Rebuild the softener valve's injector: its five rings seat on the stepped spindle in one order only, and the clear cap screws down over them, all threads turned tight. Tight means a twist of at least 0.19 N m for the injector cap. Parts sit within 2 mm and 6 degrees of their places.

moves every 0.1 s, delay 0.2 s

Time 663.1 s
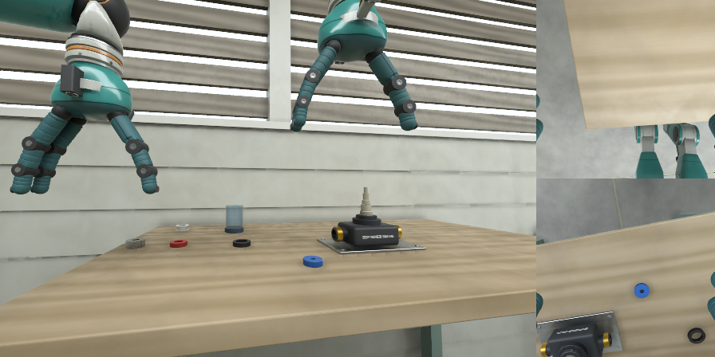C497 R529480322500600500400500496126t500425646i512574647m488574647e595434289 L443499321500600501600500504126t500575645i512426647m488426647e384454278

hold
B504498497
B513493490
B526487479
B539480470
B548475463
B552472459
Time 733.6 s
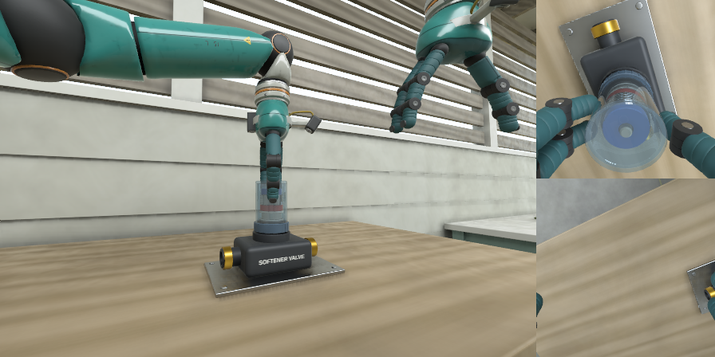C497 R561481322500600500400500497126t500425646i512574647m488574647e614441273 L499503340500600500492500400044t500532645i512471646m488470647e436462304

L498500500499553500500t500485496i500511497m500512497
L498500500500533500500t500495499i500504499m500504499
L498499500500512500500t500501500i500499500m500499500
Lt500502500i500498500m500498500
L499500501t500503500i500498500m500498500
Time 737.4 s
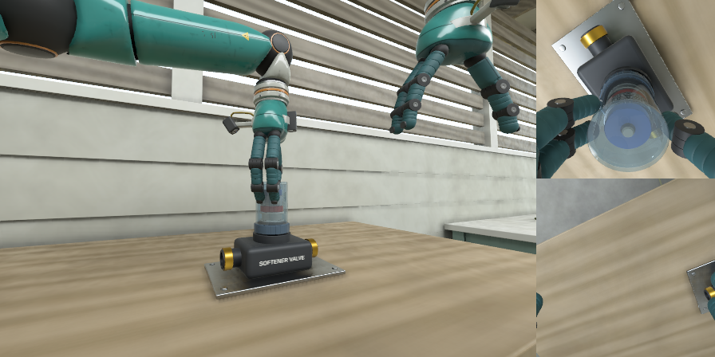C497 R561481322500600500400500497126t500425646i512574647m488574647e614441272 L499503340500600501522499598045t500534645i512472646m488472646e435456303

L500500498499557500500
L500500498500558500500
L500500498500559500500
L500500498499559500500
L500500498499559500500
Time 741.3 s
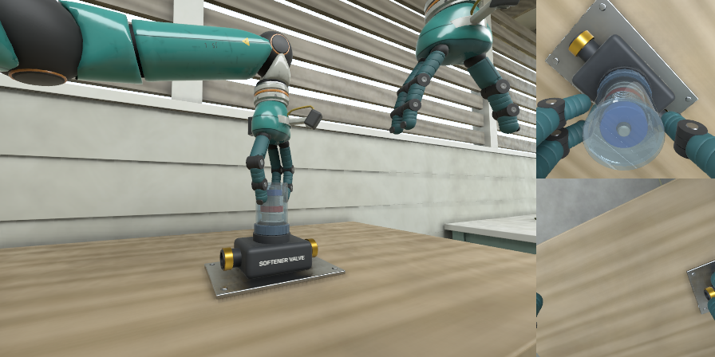C497 R561481322500600500400500497126t500425646i512574647m488574647e614441273 L499503340500600501459501409053t500536645i512465647m488466647e436463304

L493455497e500462490
L484456492e490463488
L470466485e471471487
L461479479
L461489479
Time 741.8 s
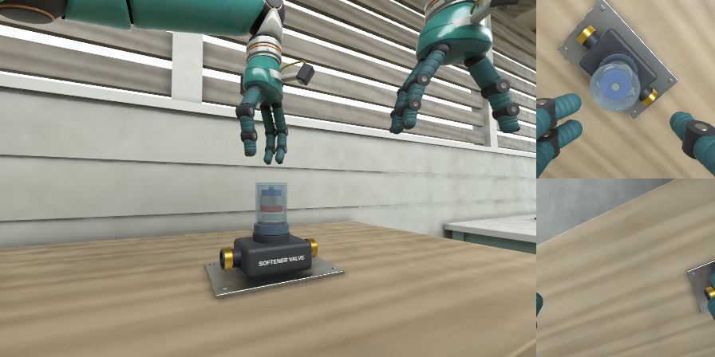C497 R561481322500600500400500497126t500425646i512574647m488574647e614441273 L494484338500600501458501409069t500544645i512458647m488458647e435448300

L469493484e468493489
L484497491e484492492
L496499497e496496497
hold
L500500501
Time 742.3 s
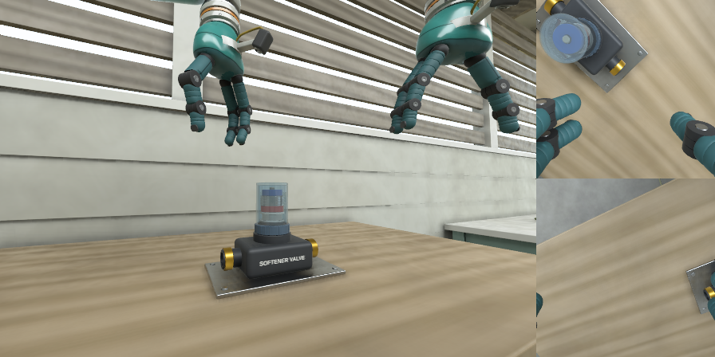C497 R561481322500600500400500497126t500425646i512574647m488574647e615441273 L480479329500600501458501409069t500544645i512458647m488458647e417442294

hold
hold
L500499501
hold
L500500501
hold
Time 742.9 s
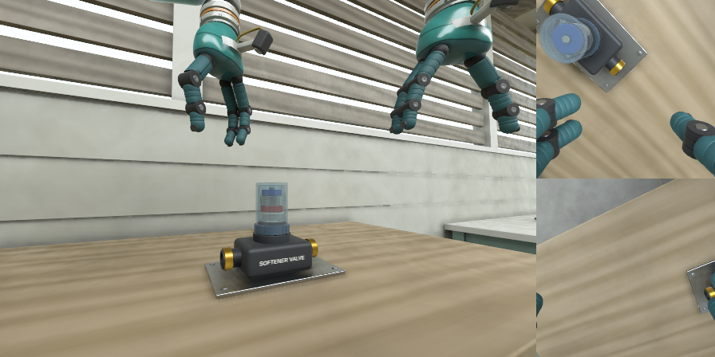C497 R561481322500600500400500497126t500425646i512574647m488574647e614441273 L480479330500600501458501409069t500544645i512458647m488458647e417442294

hold
hold
hold
hold
hold
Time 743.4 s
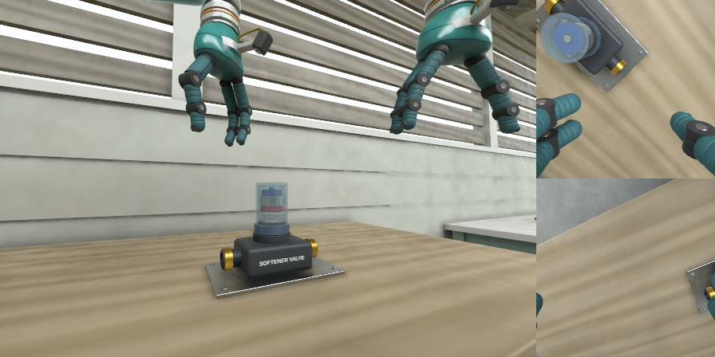C497 R561481322500600500400500497126t500425646i512574647m488574647e614441273 L480479330500600501458501409069t500544645i512458647m488458647e417442294

hold
hold
hold
hold
hold
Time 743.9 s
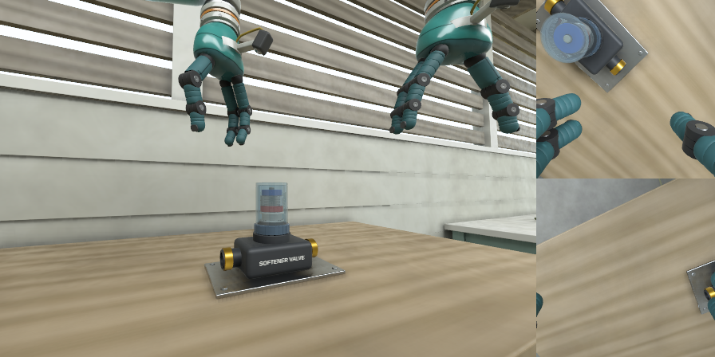C497 R561481322500600500400500497126t500425646i512574647m488574647e614441273 L480479330500600501458501409069t500544645i512458647m488458647e417442294

done
